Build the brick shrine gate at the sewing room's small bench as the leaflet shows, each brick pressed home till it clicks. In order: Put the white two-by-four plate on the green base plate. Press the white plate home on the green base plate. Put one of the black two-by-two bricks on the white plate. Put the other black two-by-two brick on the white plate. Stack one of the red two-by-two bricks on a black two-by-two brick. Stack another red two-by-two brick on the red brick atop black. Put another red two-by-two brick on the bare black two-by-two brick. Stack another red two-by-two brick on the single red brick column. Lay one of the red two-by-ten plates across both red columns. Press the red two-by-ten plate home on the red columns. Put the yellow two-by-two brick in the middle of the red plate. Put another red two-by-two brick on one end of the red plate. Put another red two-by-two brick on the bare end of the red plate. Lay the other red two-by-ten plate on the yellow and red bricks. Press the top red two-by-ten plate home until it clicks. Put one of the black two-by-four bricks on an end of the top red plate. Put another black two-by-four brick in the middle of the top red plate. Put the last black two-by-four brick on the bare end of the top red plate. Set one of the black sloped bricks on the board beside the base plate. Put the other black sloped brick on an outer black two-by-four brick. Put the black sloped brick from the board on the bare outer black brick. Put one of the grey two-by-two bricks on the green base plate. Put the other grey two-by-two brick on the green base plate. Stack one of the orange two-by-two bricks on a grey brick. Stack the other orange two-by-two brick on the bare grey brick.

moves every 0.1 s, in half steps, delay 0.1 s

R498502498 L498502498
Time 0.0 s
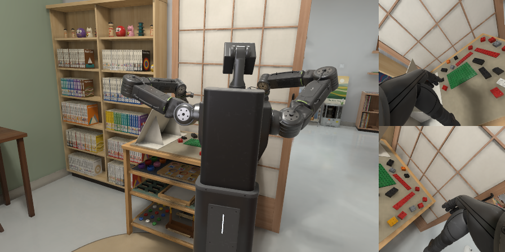C515 R604569605500600500526500597081t513490603i518589604m503590605r489590602l476588586e652518528 L496579619500600500474500403080t513510603i518411604m503410605r489410602l476412586e432533545

R498498498 L498498498
R496486498e498486502 L496488498e506478502
R494472498e498470502 L494474498e504462502
R496456498e498456502 L494458498e506448502
R498444498e498450500 L496446496e506438502
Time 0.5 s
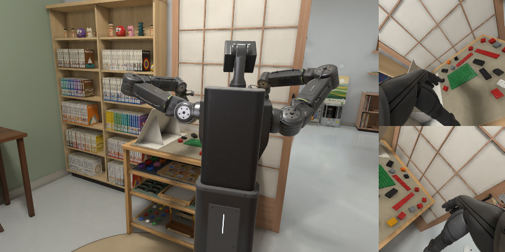C515 R604565605500600500526500597081t513490603i518589604m503590605r489590602l476588586e651514528 L496575619500600500474500403080t513510603i518411604m503411605r489410602l476412586e432529545

R498442498e498448500 L498442498e508436503
R498446498e498450502 L498446498e506438502
R498450498e498450502 L498450498e506440502
R498454500e500452504 L496456498e504444502
R496454498e500450504 L496456498e504442504
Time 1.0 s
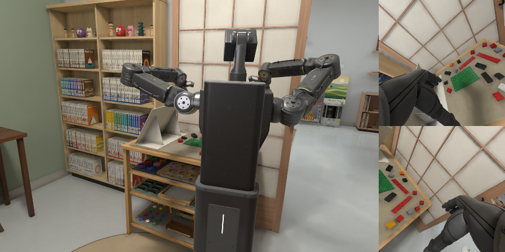C515 R604553605500600500526500597081t513490603i518589604m503590605r489590602l476588586e651505528 L496563619500600500474500403080t513510603i518411604m503410605r489410602l476412586e432520545

R496450498e498448504 L496452498e504438504
R496448498e498446502 L496448498e506436502
R498450498e498448502 L496450498e506438502
R498450498e498448502 L496450498e506440502
R498452498e498450502 L498452498e506440504
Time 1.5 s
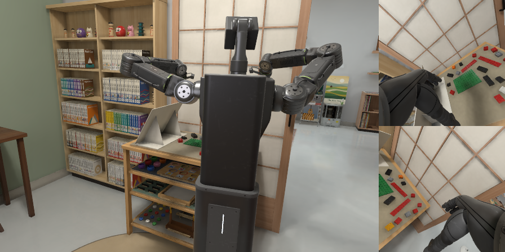C515 R604541605500600500526500597081t513490603i518589604m503590605r489590602l476588586e651491528 L496551619500600500474500403080t513510603i518411604m503410605r489410602l476412586e432506545

R496452498e498450502 L498454498e506442504
R496460498e500454504 L496462498e504444504
R496472498e500462506 L496474498e504454504
hold
hold
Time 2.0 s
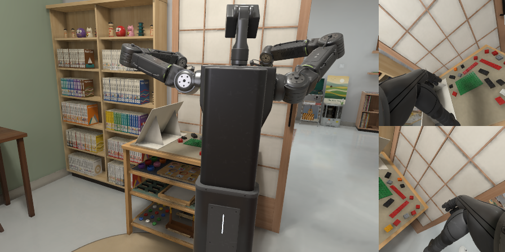C515 R604533605500600500526500597081t513490603i518589604m503590605r489590602l476588586e651482528 L496543619500600500474500403080t513510603i518411604m503410605r489410602l476412586e432497545

hold
hold
L496500496
hold
hold
L488502501500498496500
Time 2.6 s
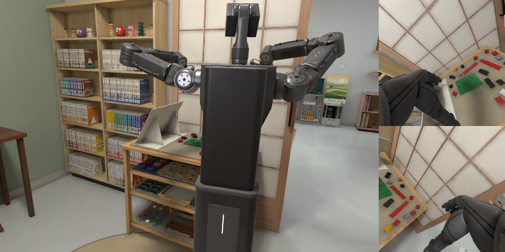C515 R604533605500600500526500597081t513490603i518589604m503590605r489590602l476588586e652482528 L496543619500600500474500403080t513510603i518411604m503410605r489410602l476412586e432498545

L472504506499492492500e494508494
L453506511497486486500e485524485
L437514514493482480500e477540479
L431524516490480471500e475568482
L435540516486480463500e479586489
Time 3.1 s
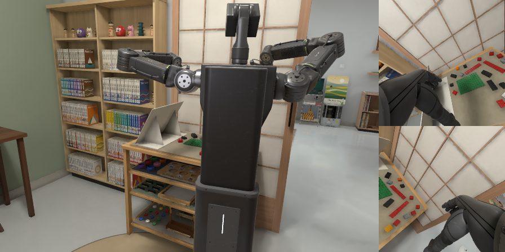C515 R604533605500600500526500597081t513490603i518589604m503590605r489590602l476588586e651482528 L487545621512599497484499401080t513510603i518411604m503411605r489410602l476412586e428507542

L453556519483484457500e484600497
L485570521479492453500e499612516
L525578524477504450500e518622537
L573578525477516452500e540628565
L620566528481528457500e563622588
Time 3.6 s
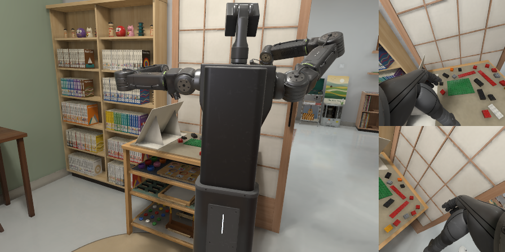C515 R604533605500600500526500597081t513490603i518589604m503590605r489590602l476588586e652482528 L488559627546587483485488402080t513510603i518411604m503410605r489410602l476412586e428532545

L659546526484538463500e583594608
L679522519488544471500e599564617
L686502510493548482500e609534617
L678488501497548490500e609506609
L659480492502544494500e604486597
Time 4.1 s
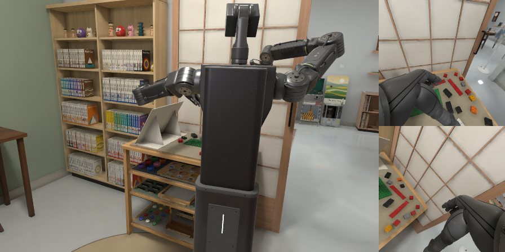C515 R604533605500600500526500597081t513490603i518589604m503590605r489590602l476588586e652482528 L525563631553574458452485414080t513510603i518411604m503410605r489410602l476412586e448546569

L631476486504536498500e589478576
L599478486506528502500e575478557
L565484488504520502500e554478539
L535490492
L512496495502504500500
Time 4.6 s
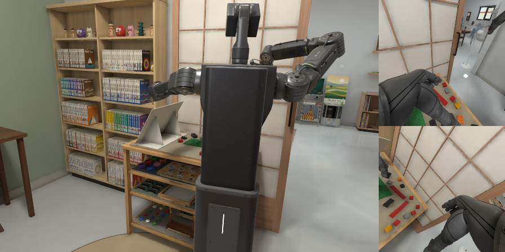C515 R604533605500600500526500597081t513490603i518589604m503590605r489590602l476588586e651482528 L547559629542575449435486425080t513510603i518411604m503410605r489410602l476412586e461542580

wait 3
R498502498
hold
L494502498
hold
L494502496
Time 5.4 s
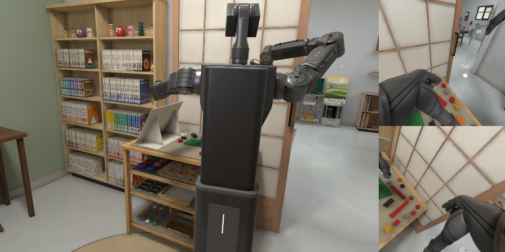C515 R604533605500600500526500597081t513490603i518589604m503590605r489590602l476588586e651482528 L547559628542576450435487425080t513510603i518411604m503410605r489410602l476412586e461541580

hold
L496502498
hold
hold
B501502501
B504507503
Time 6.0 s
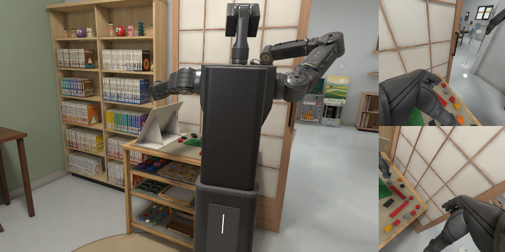C515 R604533605500600500526500597081t513490603i518589604m503590605r489590602l476588586e651482528 L546559628542576450435487425080t513510603i518411604m503410605r489410602l476412586e461541580

B507516507
B511524511
B515531514
B519538517
B522544520
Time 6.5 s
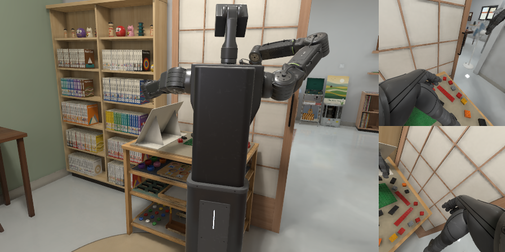C515 R585533618500600500521500598081t513490603i518589604m503590605r489590602l476588586e637482544 L527559639544576452438487422080t513510603i518411604m503410605r489410602l476412586e445542586

B524550523
B525554525
B527558526
B528561527
B528562528
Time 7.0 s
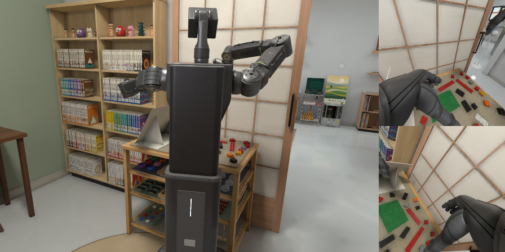C515 R546533642500600500512500599081t513490603i518589604m503590605r489590602l476588586e604482573 L486559657549576456446487417080t513510603i518411604m503411605r489410602l476412586e409542597

B528562529
B528561528
B528559526
B526555525
B524551524
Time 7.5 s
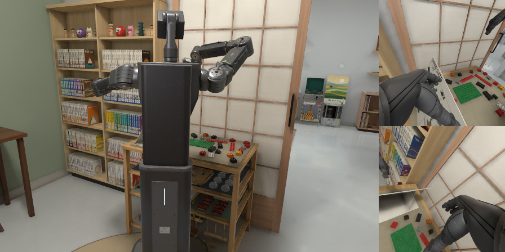C515 R501533664500600500501500600081t513490603i518589604m503590605r489590602l476588586e566482601 L439559673553575462455487412080t513510603i518411604m503410605r489410602l476412586e369542605

B521546521
B519540518
B516532515
B512525512
B508517508
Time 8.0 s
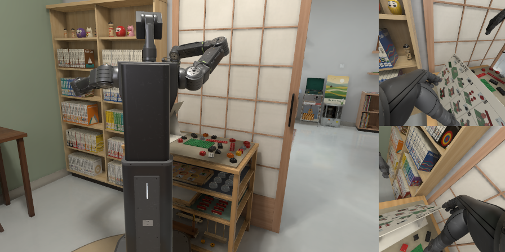C515 R471533675500600500495500600081t513490603i518589604m503590605r489590602l476588586e542482616 L409559680556575465461487409080t513510603i518411604m503410605r489410602l476412586e344542607

B504509504
hold
hold
hold
hold
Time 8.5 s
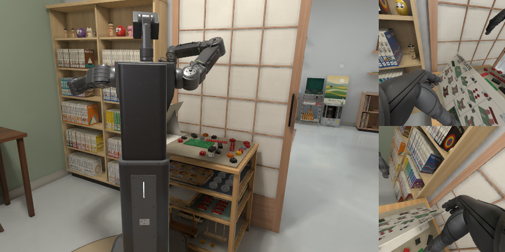C515 R469533676500600500494500600081t513490603i518589604m503590605r489590602l476588586e539482618 L407559680556576466462487409080t513510603i518411604m503410605r489410602l476412586e342542607

hold
hold
hold
hold
L506510502
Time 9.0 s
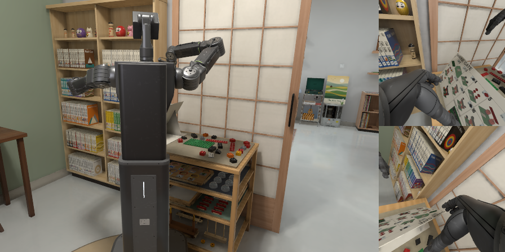C515 R469533676500600500494500600081t513490603i518589604m503590605r489590602l476588586e538482618 L407559680556575466462487409080t513510603i518411604m503410605r489410602l476412586e342542607

L507522508
L513548519
L518572525
L520596527
L520610525
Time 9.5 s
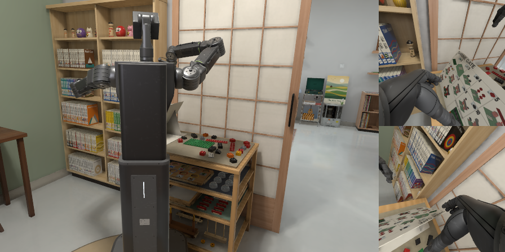C515 R469533676500600500494500600081t513490603i518589604m503590605r489590602l476588586e538482618 L409570685556575465461487409080t513510603i518411604m503410605r489410602l476412586e346546610

L517610519
L511602513
L506580506
L502554502
L502528498
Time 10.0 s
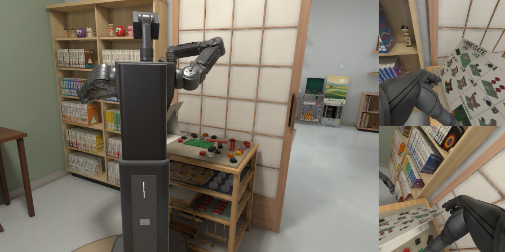C515 R469533676500600500494500600081t513490603i518589604m503590605r489590602l476588586e538482618 L412590688556575465461487409080t513510603i518411604m503410605r489410602l476412586e352555611

L500512498
L500504498
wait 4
L502500498
L504500498
L504500498500502500500
L502500498
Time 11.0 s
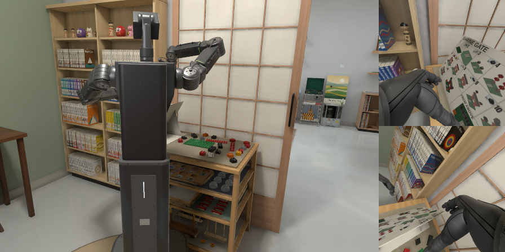C515 R469533676500600500494500600081t513490603i518589604m503590605r489590602l476588586e538482618 L412592688556576466462487409080t513510603i518411604m503410605r489410602l476412586e353555611

hold
hold
hold
Ri499500500m500494500r500499500
Ri497500500m500472495r500483501l501493503
Ri496500500m501453477r501456489l503469505
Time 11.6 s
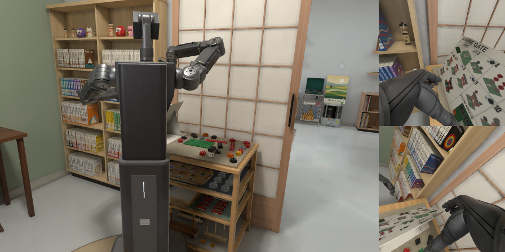C515 R469533676500600500494500600081t513490603i516589604m503579605r489585603l477586587e538482618 L412592688556575465461487409080t513510603i518411604m503410605r489410602l476412586e353555612

Ri496500500m502458464r502448464l506449488
Rm502478468r502466456l505456464
Rm501493482r501488469l504479461
Rm500498493r500499487l500498477
Rm500500495r500500496l500501493
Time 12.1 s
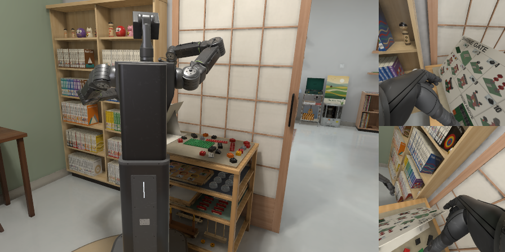C515 R469533676500600500494500600061t513489603i513589604m505536566r491533558l482533552e538482618 L412592688556575465461487409080t513510603i518411604m503410605r489410602l476412586e353555612

Rr500501497
R498504496500498500500m500500498l500500499
R494510494498494502500
R489516489494490504500e503520512
R483524483490484505500e509536519
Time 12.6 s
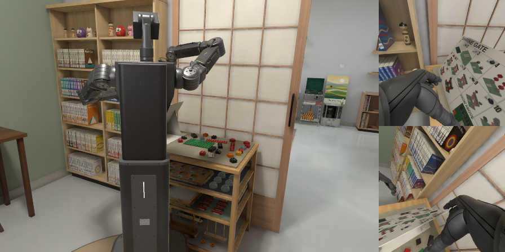C515 R468534675499600498491501600061t513489603i513589604m505537562r491534555l482533550e539484619 L412591688556575465461487409080t513510603i518411604m503410605r489410602l476412586e353555612

R477532479486478507500e512552525
R474540472485472509500e516564527
R474542470483466513500e520574525
R478544467483464517500e527588522
R484542467483462519500e529600518
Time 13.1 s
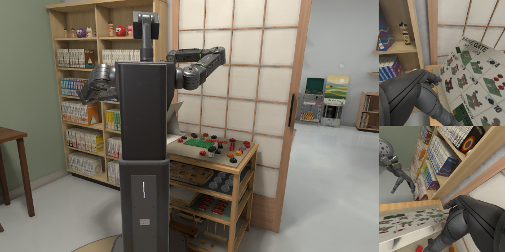C515 R462542670494599486469512595061t513489603i513589604m505536562r491534555l482533550e543498624 L412592688556575465461487409080t513510603i518411604m503410605r489410602l476412586e353555612

R494542468484462523500e533614510
R506542470488462525500e536616498
R522542473492464526500e541618485
R535542478496466526500e542618471
R551544483500470524500e543616457 Le498490504
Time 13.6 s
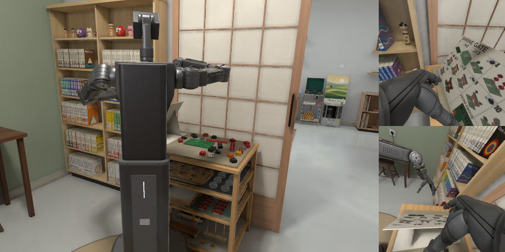C515 R463551663482595474442511581061t513489603i513589604m505536562r491534555l482533550e551524623 L412592688556575465461487409080t513510603i518411604m503410605r489410602l476412586e353555612

R567548484505476522500e544610443
R581550487507480518500e545600431
R593554486511484513500e543584423
R601554482514486507500e544570415
R608554479516486501500e542554410
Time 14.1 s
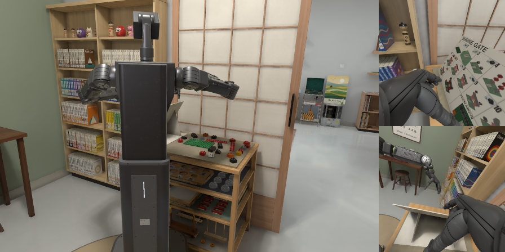C515 R481561661473594477430498571061t513489603i513589604m505536562r491534555l482533550e562545607 L412591688556575465461487409080t513510603i518411604m503410605r489410602l476412586e352555612

R610552475518488495500e538536412
R608548473519488491500e536522414
R602542470519488485500e531508422
R594534468517486483500e527498430
R584528469517484481500e524490437
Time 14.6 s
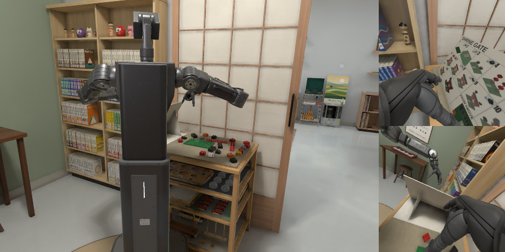C515 R504570656481597488423492563061t513489603i513589604m505536562r491534555l482533550e571549587 L412591688556575465461487409080t513510603i518411604m503410605r489410602l476412586e353554612

R574522471515484479500e519484451
R564516474513484479500e517482459
R554512475511486481500e514480467
R543508479509486485500
R531506482507488486500
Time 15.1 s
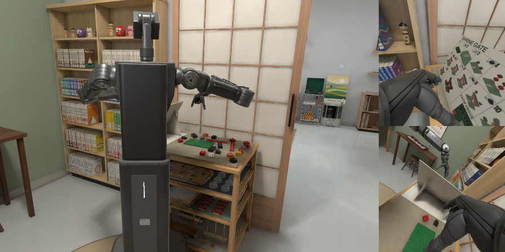C515 R519574652495600497416497554061t513489603i513589604m505536562r491534555l482533550e574546577 L412592688556575465461487409080t513510603i518411604m503410605r489410602l476412586e353555612

R521504487505492490500
R513502491505494492500
hold
hold
R500502496
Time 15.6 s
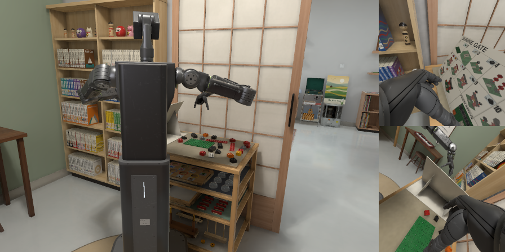C515 R522574650500600500413500550061t513489603i513589604m505536562r491534555l482533550e575544575 L412591688556575465461487409080t513510603i518411604m503410605r489410602l476412586e353555612

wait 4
R498502496
R498502494
hold
hold
hold
R505500486500498500500t500502501i500494502e505488492
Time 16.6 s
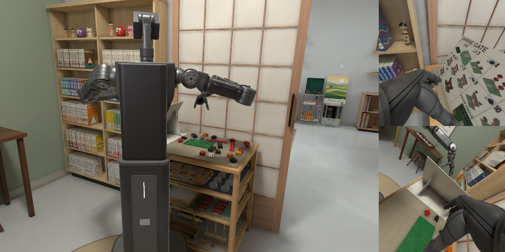C515 R522574650500600500413500550061t513489603i513589604m505536562r491534555l482533550e575544575 L412591688555576465461487409080t513510603i518411604m503410605r489410602l476412586e353555612

R510502473500492500500t500507501i500488496e507484478
R517518447500484500500t500510498i500485491e503502456
R527540424500478500500t500512494i500489487e496522434
R534566408498474500500i500491490e493528415
R538582402498472500500i500497495e492516409
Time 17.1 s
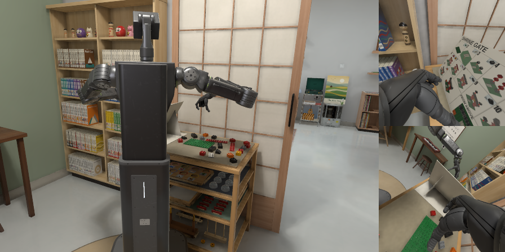C515 R527580639500600500408499540035t512505605i513569593m505536562r491534555l482533550e575548563 L412591688556575465461487409080t513510603i518411604m503410605r489410602l476412586e353555612

R538594404498470500500t501499491i501497499e493498415
R536602408498472500500t499501488i500499500e493490423
R533610416500474498500t500506493e488500437
R529614424500476498500t500503501i501495499m500500499l500500499
R524620431500480498500t500499500i500499500m501500500l501500500
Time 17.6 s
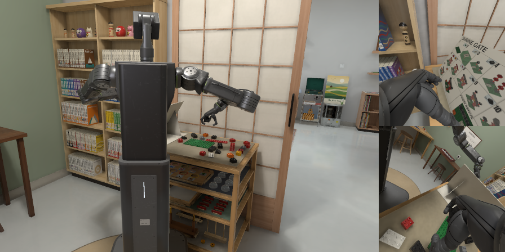C515 R535602620499600500402499520029t513509594i513565591m505536562r491534555l482533550e572549546 L412591688556575465461487409080t513510603i518411604m503410605r489410602l476412586e353555612

R522624441498482498500t500502497i500501500m500500501
R517624455498486500500t500501495m500500501
R512616469t500502497
R505592482500496498500t500501500i500497499m500500499
R501562490500498498500t500502500i499500500e495514510
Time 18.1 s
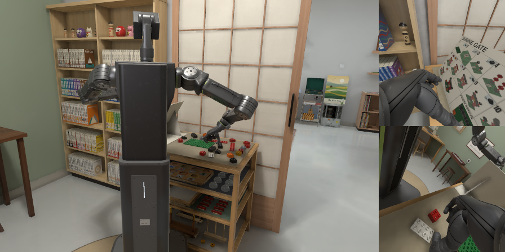C515 R538627611499600499401499511028t513511591i513566591m505536563r491534555l482533550e569556544 L412591688555576465461487409080t513510603i518411604m503410605r489410602l476412586e353555612

R500534496i500501500e499504508
Re502498504
Rm500500501
R498502498
hold
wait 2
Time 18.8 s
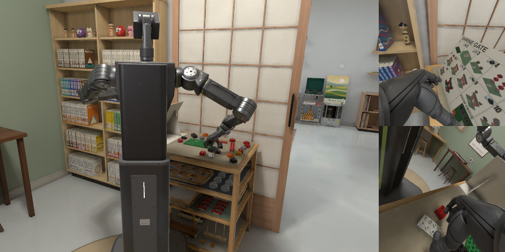C515 R538632610500600499401500510026t513512591i513566591m505536563r491534555l482533550e569557545 L412591688555576465461487409080t513510603i518411604m503410605r489410602l476412586e353555612

R500500500
hold
R500502502
hold
R498502500
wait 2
R499510492
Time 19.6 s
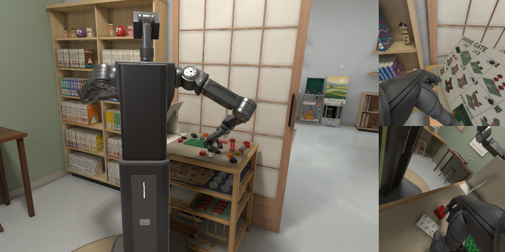C515 R538632611500600499401500510026t513512591i513566591m505536563r491534555l482533550e569557546 L412591688555576465461487409080t513510603i518411604m503410605r489410602l476412586e353554612

R497524484
R496546476
R496564474502500500500
R495564478
R499550486
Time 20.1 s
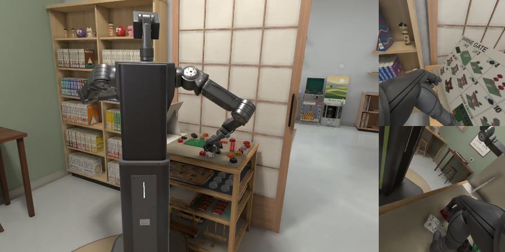C515 R538640607500600500401500511027t513512591i513566591m505536563r491534555l482533550e566562544 L412591688555576465461487409080t513510603i518411604m503410605r489410602l476412586e353554612

R498530494
hold
Rt500503500i500497501
Rt500505500i500495501
hold
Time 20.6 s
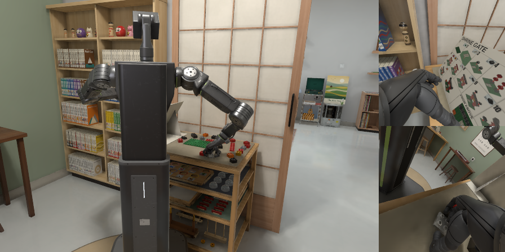C515 R538644606500600500401500510026t513512590i513566591m505536563r491534555l482533550e565563544 L412591688556575465461487409080t513510603i518411604m503410605r489410602l476412586e353554612

hold
Ri501495501
hold
Rt500496500
Rt500496500
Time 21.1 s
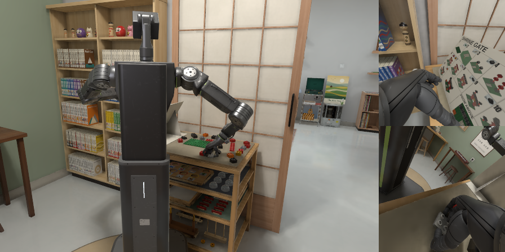C515 R537644606499600500401499510021t513517590i514564591m505536563r491534555l482533550e565563544 L412592688556575465461487409080t513510603i518411604m503410605r489410602l476412586e353555612

Ri500495500
hold
Rt500499500i500499500
Rt500504499i500496499m500500498r500500499l500500499
Rt500509499i501491498m500500497r500500497l500500498
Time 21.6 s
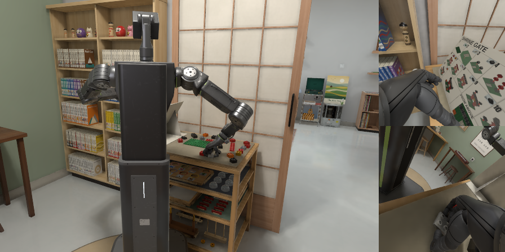C515 R537644606500600500401500510022t513515590i514562590m505536563r491534555l482533550e565563544 L412591688556575465461487409080t513510603i518411604m503410605r489410602l476412586e353555612

Rt501511498i502489497
R500504498t501511498i501491497m500500497l501500498
R500498498t501512498i501490498r500500498l501500498
R498488498m500500497r500500498
R498478500t502512497i502489497r500500498l500500498
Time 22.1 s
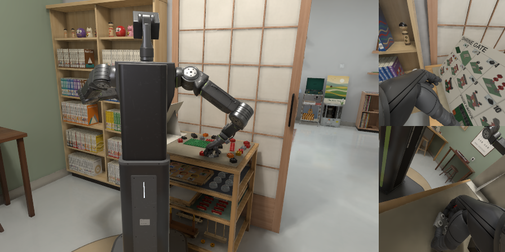C515 R538644606500600500401500510016t513518590i514558591m505537558r492534552l483533547e565563544 L412591688555576465461487409080t513510603i518411604m503410605r489410602l476412586e353555612

R495466508500502500500i502489495m500500497r500500498l500500498
R488454529500506500500
R476444555500512500500m500500498r500501498l500500498
R465450584500518500500
R455464603500522500500m500501498r500501498l500501499
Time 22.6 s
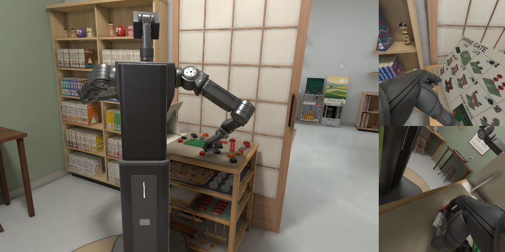C515 R535634612500600500401500515016t514519591i514558591m505537555r492534549l482533544e567560547 L412591688555576465461487409080t513510603i518411604m503410605r489410602l476412586e353554612

R450480617500524500500
R450494623502526500500
R450506625502528500500
R450516623502528500500
R453526615502524500500
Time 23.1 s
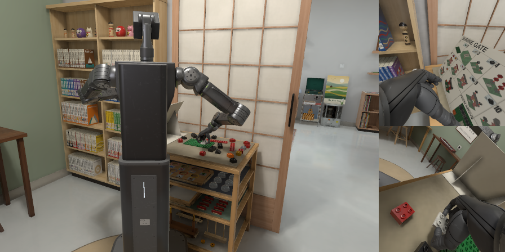C515 R524632638500600499406501533017t514519591i514558591m505538553r492535548l482534543e562571566 L412591688555576465461487409080t513510603i518411604m503410605r489410602l476412586e353554612

R455534601502520500500
R467538572502516500500
R479534543
R491524519t500512495r500501499l500501499
R496512506502502500500
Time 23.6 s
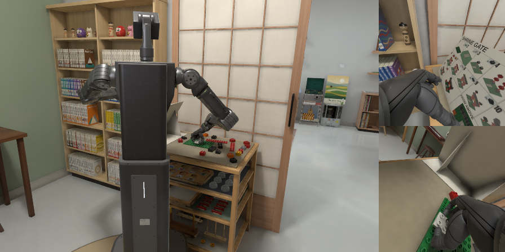C515 R517638655500600499410500545017t514519591i514558591m505538553r492535548l482534543e553579577 L412592688555576465461487409080t513510603i518411604m503410605r489410602l476412586e353554612

hold
hold
hold
R498502498500498500500
R498504498500496500500
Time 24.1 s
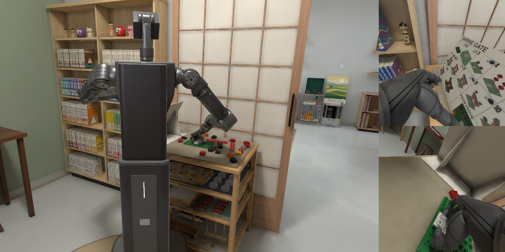C515 R517639656500600500411500545017t514519591i514558591m505538553r492536547l482535542e553580577 L412591688556575465461487409080t513510603i518411604m503410605r489410602l476412586e353554612

R498506498
R498508498
R498510500
R498510500
R500508500
